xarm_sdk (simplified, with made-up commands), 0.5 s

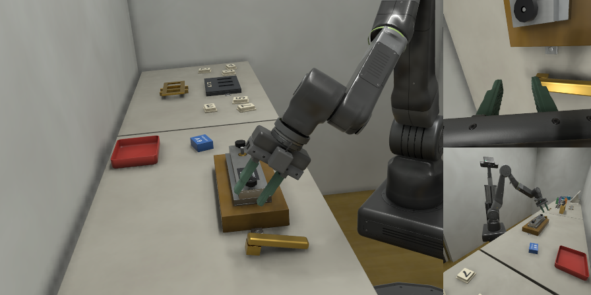R 211 539 960, 43 38 -82, -64 -51 -58, 41. Base. Camera -263 1185 1394, 59 -71 -39, -79 -61 -9
arm.set_servo_cartesian([210.6, 539.0, 960.2, -144.9, 1.2, -50.6])
arm.set_gripper_position(318)
base.move(0.0, 0.0, 0.0)

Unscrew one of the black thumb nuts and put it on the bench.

arm.set_servo_cartesian([226.4, 515.8, 970.1, -167.2, 21.4, -107.6])
